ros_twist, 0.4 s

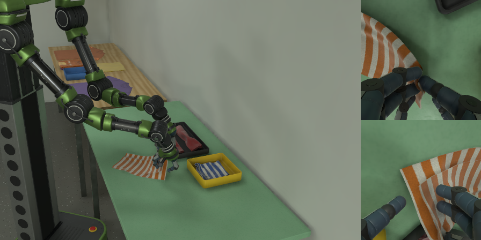R 654 -48 59, -29 35 -89, -95 1 31, 39, tips 0 -28 146, 12 28 147, -12 28 146. L 632 27 93, -4 -16 -99, 99 15 -6, 0, tips 0 6 143, 12 -7 145, -12 -7 145. Base. Camera 1108 -1492 1014, -23 87 -43, 96 27 3

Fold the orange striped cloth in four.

right_twist: {linear: {x: -0.004, y: 0.014, z: -0.042}, angular: {x: 0.02, y: 0.00, z: 0.02}}
right_gripper: {position: 0.039}
right_thumb: {thumb_x: 0.000, thumb_y: 0.000, thumb_z: 0.000}
right_index: {index_x: 0.000, index_y: 0.000, index_z: 0.000}
right_middle: {middle_x: 0.000, middle_y: 0.000, middle_z: 0.000}
left_twist: {linear: {x: 0.000, y: 0.000, z: 0.000}, angular: {x: 0.00, y: 0.00, z: 0.00}}
left_gripper: {position: 0.000}
left_thumb: {thumb_x: 0.000, thumb_y: 0.000, thumb_z: 0.000}
left_index: {index_x: 0.000, index_y: 0.000, index_z: 0.000}
left_middle: {middle_x: 0.000, middle_y: 0.000, middle_z: 0.000}
cmd_vel: {linear: {x: 0.000, y: 0.000}, angular: {z: 0.000}}
